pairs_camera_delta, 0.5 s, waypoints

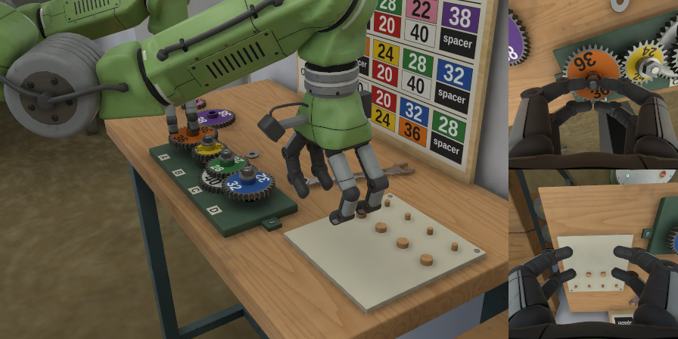R 96 42 678, 7 88 47, -47 -39 79, 55, tips 19 -35 136, 18 36 135, -18 35 135, -18 -35 135. L -134 -75 1030, 7 88 47, 19 45 -87, 16, tips 20 15 131, 18 -16 131, -18 -9 130, -18 9 130. Base. Camera 466, -7 -88 -47

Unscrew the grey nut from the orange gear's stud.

R: position x=+0 y=+0 z=+0 rotation rx=+0.0 ry=+0.1 rz=+0.0 grip=+1 thumb thumb_x=+0 thumb_y=-1 thumb_z=+0 index index_x=+0 index_y=+1 index_z=+1 middle middle_x=+0 middle_y=+0 middle_z=+0 ring ring_x=+0 ring_y=+0 ring_z=+0 | L: position x=-2 y=-6 z=+6 rotation rx=+1.7 ry=+22.9 rz=+12.4 grip=+7 thumb thumb_x=-1 thumb_y=+4 thumb_z=+0 index index_x=+0 index_y=-3 index_z=-1 middle middle_x=+0 middle_y=-10 middle_z=+0 ring ring_x=+0 ring_y=+10 ring_z=+0 | base forward=+0 left=+0 turn_left=+0.0
